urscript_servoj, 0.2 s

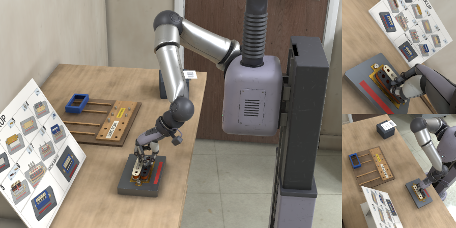R joints 123 -6 68 119 75 75 -51, 341 141 911, 2 -2 -100, 100 -1 2, 3, tips 11 29 105, 20 42 105, 5 47 105, -9 35 50. Torso joints 737. Base. Camera 120 1548 1809, 9 -88 -46, -99 -11 1
servoj([2.1456, -0.1127, 1.1818, 2.0816, 1.3127, 1.3047, -0.8961])
rq_move(245)
set_thumb([0.011, 0.029, 0.105])
set_index([0.020, 0.042, 0.105])
set_middle([0.005, 0.047, 0.105])
set_ring([-0.009, 0.035, 0.050])
set_torso([0.737])
set_base([0.000, 0.000, 0.0000])

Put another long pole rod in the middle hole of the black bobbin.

servoj([2.1837, -0.0667, 1.2226, 2.0956, 1.3598, 1.3174, -0.9444])
rq_move(222)
set_thumb([0.011, 0.025, 0.105])
set_index([0.021, 0.050, 0.108])
set_middle([0.005, 0.052, 0.105])
